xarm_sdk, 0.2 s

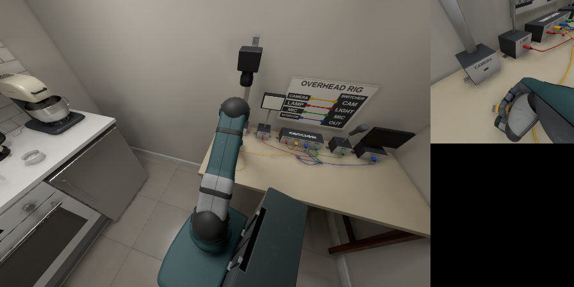R 253 -578 872, 68 -25 -69, -63 -69 -37, 0, tips 17 40 106, 20 49 107, 7 45 63. Base. Head -59 47. Camera -19 105 1629, 36 -59 -73, -86 -52 0
arm.set_servo_cartesian([253.0, -578.0, 872.0, -152.1, -38.4, -60.5])
arm.set_gripper_position(0)
arm.move_thumb(16.6, 40.1, 105.7)
arm.move_index(19.7, 49.2, 107.0)
arm.move_middle(6.5, 44.9, 62.6)
base.move(0.0, 0.0, 0.0)
head.move(-58.8, 46.6)

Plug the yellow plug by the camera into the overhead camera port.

arm.set_servo_cartesian([253.6, -576.9, 869.1, -147.9, -36.1, -66.6])
arm.set_gripper_position(3)
arm.move_thumb(20.8, 58.9, 93.2)
arm.move_index(23.9, 33.4, 94.3)
arm.move_middle(6.5, 44.7, 62.7)
base.move(0.1, 0.0, 0.0)
